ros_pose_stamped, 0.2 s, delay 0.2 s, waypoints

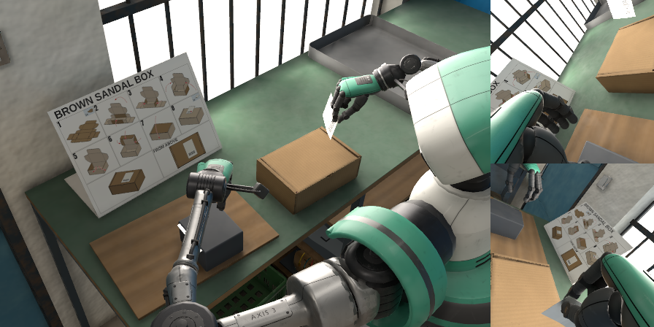R 463 -224 1017, 20 30 -93, 57 74 36, 0, tips 16 42 123, 17 52 125, 6 45 63, -10 43 56, -22 42 51. L 465 163 998, 17 -14 -98, -66 72 -22, 50, tips 15 -14 124, 21 -79 126, 4 -80 125, -13 -80 121, -27 -82 109. Base. Camera -179 671 1867, 54 -48 -69, -66 -75 1
right_pose: {position: {x: 0.4630, y: -0.2241, z: 1.0170}, orientation: {x: 0.314, y: 0.932, z: 0.176, w: 0.045}}
right_gripper: {position: 0.0000}
right_thumb: {thumb_x: 0.0158, thumb_y: 0.0419, thumb_z: 0.1232}
right_index: {index_x: 0.0168, index_y: 0.0524, index_z: 0.1251}
right_middle: {middle_x: 0.0064, middle_y: 0.0450, middle_z: 0.0627}
right_ring: {ring_x: -0.0101, ring_y: 0.0430, ring_z: 0.0559}
right_little: {little_x: -0.0218, little_y: 0.0417, little_z: 0.0511}
left_pose: {position: {x: 0.4648, y: 0.1631, z: 0.9982}, orientation: {x: -0.364, y: 0.925, z: -0.097, w: 0.054}}
left_gripper: {position: 0.0502}
left_thumb: {thumb_x: 0.0146, thumb_y: -0.0141, thumb_z: 0.1245}
left_index: {index_x: 0.0211, index_y: -0.0790, index_z: 0.1257}
left_middle: {middle_x: 0.0041, middle_y: -0.0796, middle_z: 0.1252}
left_ring: {ring_x: -0.0126, ring_y: -0.0799, ring_z: 0.1215}
left_little: {little_x: -0.0273, little_y: -0.0815, little_z: 0.1095}
base: {forward: 0.0000, left: 0.0000, turn_left: 0.000}

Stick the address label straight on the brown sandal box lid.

right_pose: {position: {x: 0.4811, y: -0.2353, z: 1.0201}, orientation: {x: 0.193, y: 0.967, z: 0.163, w: -0.002}}
right_thumb: {thumb_x: 0.0175, thumb_y: 0.0499, thumb_z: 0.1203}
right_index: {index_x: 0.0191, index_y: 0.0414, index_z: 0.1212}
right_middle: {middle_x: 0.0064, middle_y: 0.0450, middle_z: 0.0626}
right_ring: {ring_x: -0.0102, ring_y: 0.0433, ring_z: 0.0557}
right_little: {little_x: -0.0214, little_y: 0.0416, little_z: 0.0512}
left_pose: {position: {x: 0.4723, y: 0.0548, z: 0.9994}, orientation: {x: -0.337, y: 0.941, z: 0.014, w: 0.023}}
left_gripper: {position: 0.0507}
left_thumb: {thumb_x: 0.0144, thumb_y: -0.0136, thumb_z: 0.1245}
left_index: {index_x: 0.0211, index_y: -0.0791, index_z: 0.1257}
left_middle: {middle_x: 0.0041, middle_y: -0.0795, middle_z: 0.1252}
left_ring: {ring_x: -0.0126, ring_y: -0.0798, ring_z: 0.1214}
left_little: {little_x: -0.0272, little_y: -0.0825, little_z: 0.1095}
base: {forward: -0.0001, left: 0.0002, turn_left: 0.000}
